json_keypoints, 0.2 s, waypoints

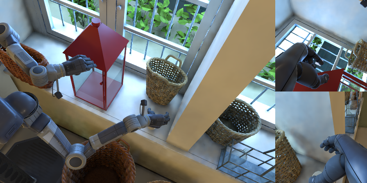R 450 -706 304, 75 13 -65, 17 -99 0, 80, tips 15 -1 124, 21 94 125, 4 94 125, -12 95 122, -27 93 108. L 401 -338 514, 76 -22 -62, -32 69 -65, 14, tips 15 -27 125, 15 -67 126, 6 -44 75, -10 -40 66, -21 -39 59. Camera -173 -733 1376, 54 14 -83, 41 -91 11
{"right": {"points": [359.7, -721.3, 381.6, 441.7, -656.7, 304.1, 458.3, -755.5, 304.0], "thumb": [15.0, -0.9, 124.5], "index": [21.1, 94.4, 125.5], "middle": [4.0, 94.0, 125.3], "ring": [-12.4, 94.8, 121.6], "little": [-26.7, 93.2, 107.6]}, "left": {"points": [310.4, -311.6, 588.0, 395.7, -326.6, 503.2, 406.5, -349.9, 524.9], "thumb": [14.7, -26.5, 124.6], "index": [15.2, -66.7, 125.5], "middle": [6.1, -43.6, 74.5], "ring": [-10.1, -40.3, 65.9], "little": [-21.5, -39.1, 59.5]}}

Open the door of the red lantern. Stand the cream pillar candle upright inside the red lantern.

{"right": {"points": [360.0, -721.8, 360.4, 442.0, -657.3, 282.9, 458.5, -755.9, 282.8], "thumb": [15.1, -1.2, 124.8], "index": [21.0, 94.7, 126.0], "middle": [4.0, 94.1, 125.3], "ring": [-12.5, 94.6, 121.7], "little": [-27.2, 96.1, 106.3]}, "left": {"points": [310.2, -311.6, 567.2, 395.4, -326.7, 482.4, 406.2, -349.9, 504.1], "thumb": [14.7, -26.4, 124.7], "index": [15.0, -67.2, 125.6], "middle": [6.1, -43.5, 74.5], "ring": [-10.1, -40.3, 66.0], "little": [-21.1, -39.4, 59.7]}}
